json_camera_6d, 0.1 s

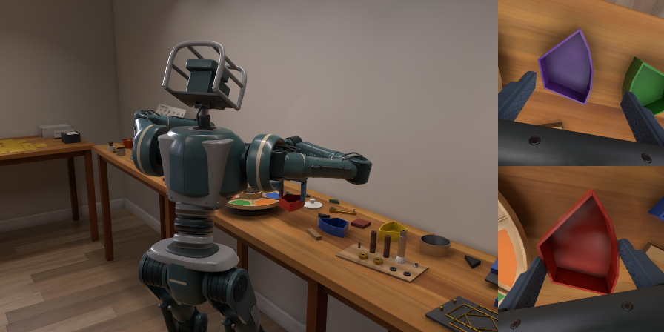R 168 120 1806, 0 97 25, 84 14 -53, 85. L -192 29 2117, -1 97 25, -59 -21 78, 101. Base. Camera 1530, 0 -97 -25
{"right": {"position": [0.168, 0.120, 1.806], "rotation": [0.550, -0.214, 0.807, 0.835, 0.136, -0.533], "gripper": 0.085}, "left": {"position": [-0.192, 0.029, 2.117], "rotation": [-0.807, 0.140, -0.574, -0.591, -0.205, 0.780], "gripper": 0.101}, "base": [0.000, 0.000, 0.000]}

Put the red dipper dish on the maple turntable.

{"right": {"position": [0.147, 0.096, 1.812], "rotation": [0.261, -0.242, 0.934, 0.965, 0.063, -0.254], "gripper": 0.075}, "left": {"position": [-0.192, 0.029, 2.117], "rotation": [-0.807, 0.140, -0.574, -0.591, -0.205, 0.781], "gripper": 0.101}, "base": [0.000, 0.000, 0.000]}
